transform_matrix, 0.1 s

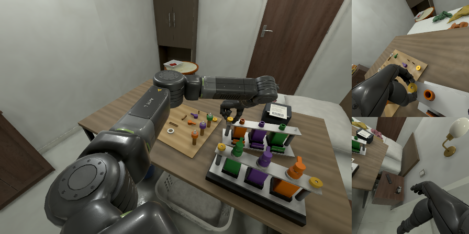R 365 -335 1191, 0 0 -100, 100 0 0, 96, tips 15 -12 123, 21 106 124, 4 106 125, -13 107 122, -28 104 102. L 558 351 970, 1 0 -100, -10 -99 0, 24, tips 14 -27 125, 24 -65 125, 7 -66 126, -10 -40 66, -22 -39 59. Base. Head 54 37. Camera 62 69 1398, 44 65 -62, 81 -59 -3
right matrix: 0.001 1.000 -0.002 0.365 1.000 -0.001 0.002 -0.335 0.002 -0.002 -1.000 1.191; gripper: 0.096; thumb: 0.015 -0.012 0.123; index: 0.021 0.106 0.124; middle: 0.004 0.106 0.125; ring: -0.013 0.107 0.122; little: -0.028 0.104 0.102
left matrix: 0.994 -0.105 0.005 0.558 -0.105 -0.994 -0.001 0.351 0.005 0.001 -1.000 0.970; gripper: 0.024; thumb: 0.014 -0.027 0.125; index: 0.024 -0.065 0.125; middle: 0.007 -0.066 0.126; ring: -0.010 -0.040 0.066; little: -0.022 -0.039 0.059
base: 0.000 0.000 0.000
head: 0.942 0.647

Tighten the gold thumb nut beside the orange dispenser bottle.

right matrix: 0.000 1.000 -0.002 0.366 1.000 0.000 0.003 -0.336 0.003 -0.002 -1.000 1.190
left matrix: 0.952 -0.305 -0.003 0.558 -0.305 -0.952 -0.001 0.350 -0.003 0.002 -1.000 0.969; gripper: 0.007; thumb: 0.015 -0.029 0.125; index: 0.024 -0.062 0.125; middle: 0.007 -0.062 0.126; little: -0.021 -0.039 0.060
